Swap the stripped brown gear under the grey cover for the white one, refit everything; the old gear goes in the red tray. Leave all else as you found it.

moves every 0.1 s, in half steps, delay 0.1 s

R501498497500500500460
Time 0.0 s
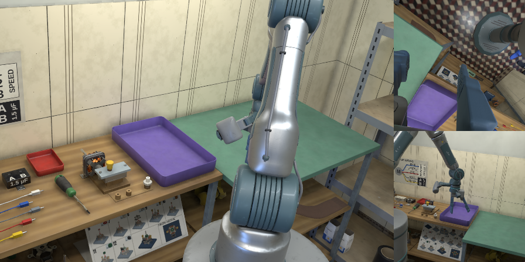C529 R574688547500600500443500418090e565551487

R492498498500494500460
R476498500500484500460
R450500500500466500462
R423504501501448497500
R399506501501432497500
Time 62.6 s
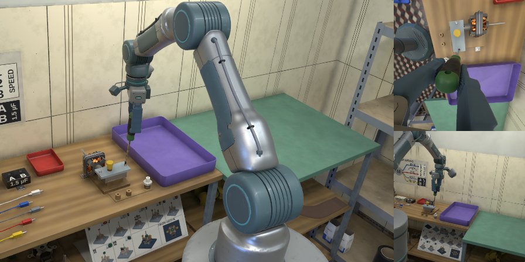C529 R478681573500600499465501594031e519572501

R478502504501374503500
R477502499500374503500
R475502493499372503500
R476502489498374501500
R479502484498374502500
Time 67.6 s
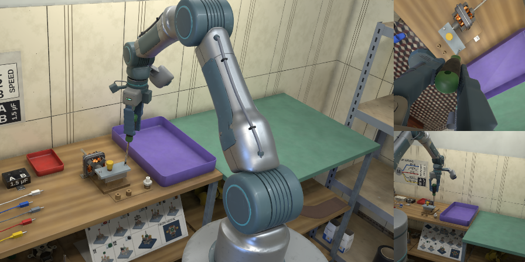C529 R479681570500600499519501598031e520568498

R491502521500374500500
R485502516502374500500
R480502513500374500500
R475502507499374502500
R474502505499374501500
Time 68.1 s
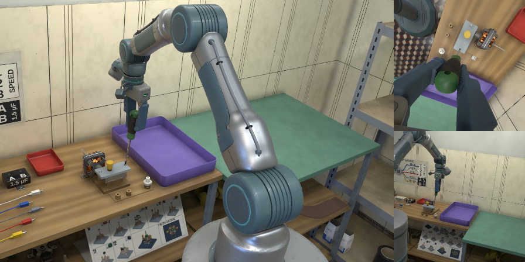C529 R475681575501600499421501561031e518573502

R475502496499372503500
R474502491499372503500
R477502484500374502500
R481502479500374502500
R484502475499374502500
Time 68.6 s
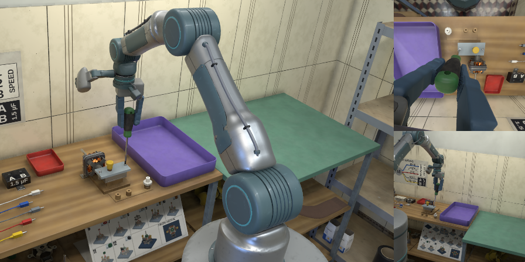C529 R469681574501600500410501456031e515576502

R490502472497374501500
R496502470497374500500
R502502468497372499500
R509502470497372499500
R513502473498374498500
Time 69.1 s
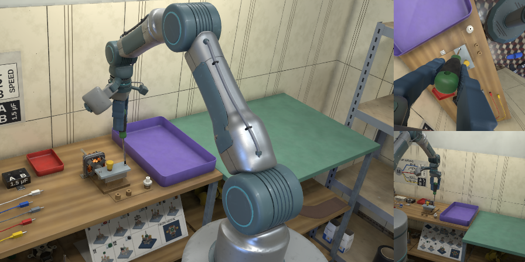C529 R467681567500600501501501400031e514572498

R519502476496374498500
R525502479499374497500
R527502487498374499500
R528502494499382499500
R520502497499422498500
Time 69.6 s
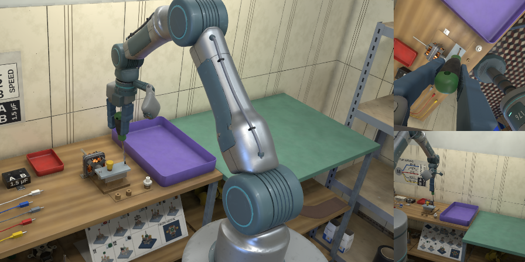C529 R472681563499600500590501456031e517567495

R508502499501468497500
hold
hold
R501492496
R499486496502506500500
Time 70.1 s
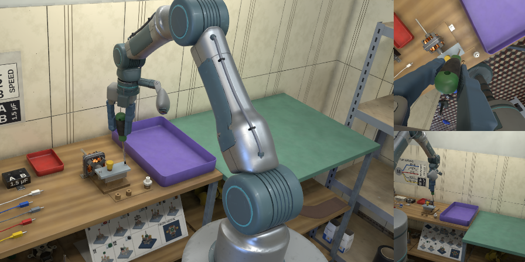C529 R473681563500600499597500478031e517567495

R489488496502548500500
R477498500502596500500
R472504506500620500500
R475500513500624500500
R483498520501624501500
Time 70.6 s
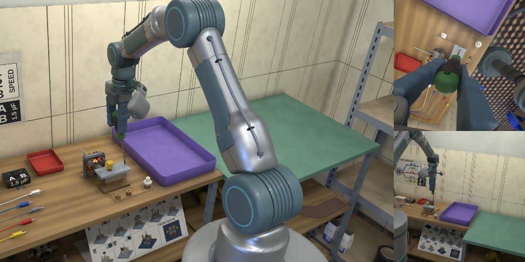C529 R468680564501600500563500422031e515568495

R488496523502624501500
R495496526502624501500
R499496528502624500500
R505496526502624500500
R512498523502624499500
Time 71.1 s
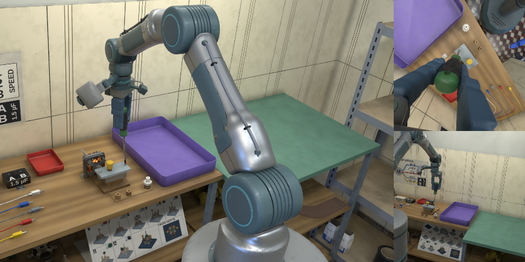C529 R466680571501600499458500409031e514574499

R520498521503624501500
R524496516503624500500
R527496510503624499500
R528496504503624499500
R531496498502624498500
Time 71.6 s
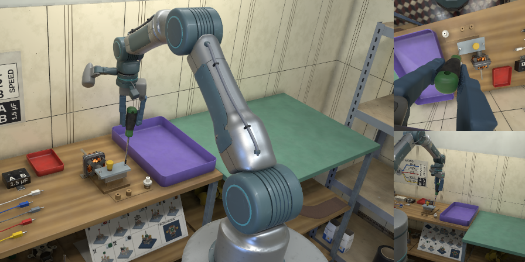C529 R472680576500600500400500497031e516575502

R529496492502624500500
R527496485502624499500
R525496479501624497500
R519496474500624497500
R515496471501624498500
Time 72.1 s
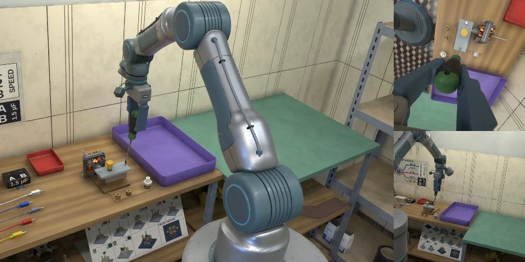C529 R479680573500600500454500589031e520571501

R508496469501624498500
R501496470500616498500
R498502478500576500500
R498506492500522500500
R501504508498456501500
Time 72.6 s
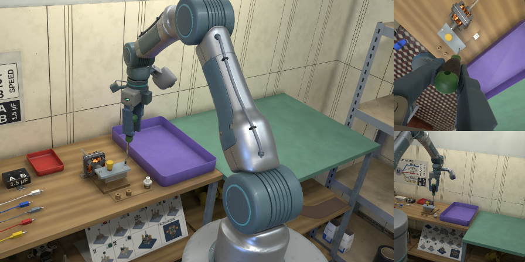C529 R480681567500600501540500592031e521567497

R502504521497404499500
R499502525498380501500
R491502523500374500500
R485502520502374500500
R481502516502374501500
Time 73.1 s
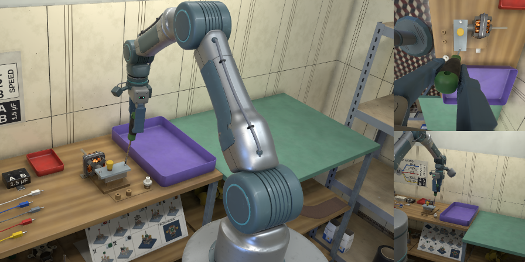C529 R478681573500600499454501589031e520571501

R478502511501374503500
R473502506500374503500
R471502498501374502500
R470502493500374500500
R473502486500374502500
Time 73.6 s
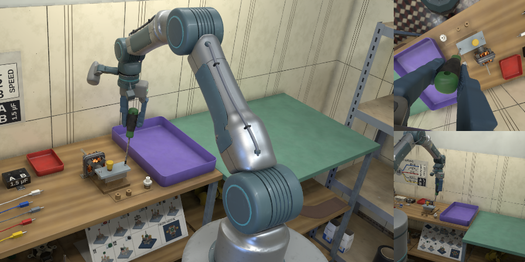C529 R472681576501600500400501499031e516575502

R476502482498374502500
R481502476499374502500
R485502471499374502500
R494502467499372501500
R499502468497372499500
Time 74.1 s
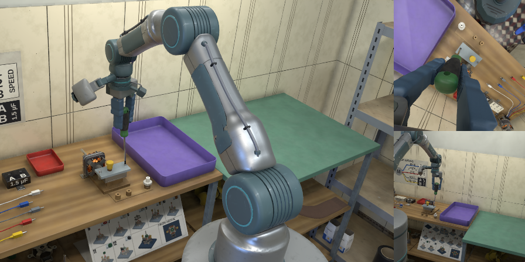C529 R466681571500600501457501410031e513574500

R506502468497374499500
R513502469498374498500
R520502472498374500500
R525502477499374497500
R529502485499374497500
